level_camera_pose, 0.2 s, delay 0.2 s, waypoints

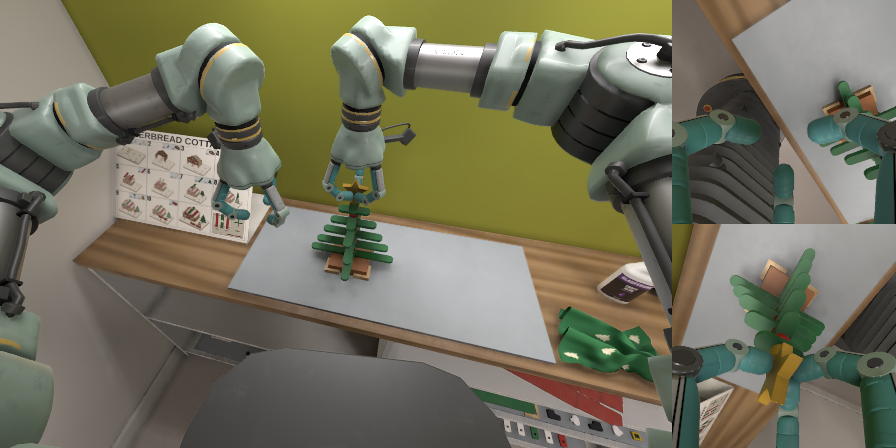R 37 349 407, -1 100 -1, -23 -1 -97, 14, tips 0 -18 131, 9 10 131, -9 10 131. L -134 348 356, 0 100 0, 22 0 98, 42, tips 0 29 132, 25 -14 132, -25 -15 132. Base. Camera 567, 0 72 69, 100 0 0
R509587352499600499477499403014t500500500i500500500m500500500 L467587339500600500522500598042t500500500i500500500m500500500 B500500500

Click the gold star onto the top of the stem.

R509577352500600500477500403041t500490501i516505501m485505501 L467587339500600500522500598041t500501500m501500500
